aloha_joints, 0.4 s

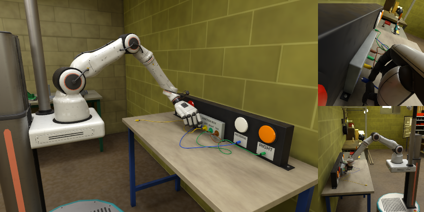R joints -12 55 84 -81 68 133, 753 -42 20, 30 -16 -94, -3 -99 16, 0, tips 26 52 154, 27 78 157, 9 64 89, -14 61 80, -31 60 72. Torso joints 526. Base. Camera 23 -972 452, 44 87 -24, 89 -45 1
[-0.212, 0.960, 1.458, -1.415, 1.183, 2.329, 0.00, 0.026, 0.052, 0.154, 0.027, 0.078, 0.157, 0.009, 0.064, 0.089, -0.014, 0.061, 0.080, -0.031, 0.060, 0.072, 0.526, 0.000, 0.000, 0.000]

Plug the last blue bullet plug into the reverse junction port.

[-0.209, 0.970, 1.441, -1.413, 1.184, 2.320, 0.00, 0.026, 0.060, 0.150, 0.028, 0.070, 0.153, 0.009, 0.064, 0.089, -0.014, 0.061, 0.079, -0.030, 0.060, 0.072, 0.526, 0.000, 0.000, 0.000]
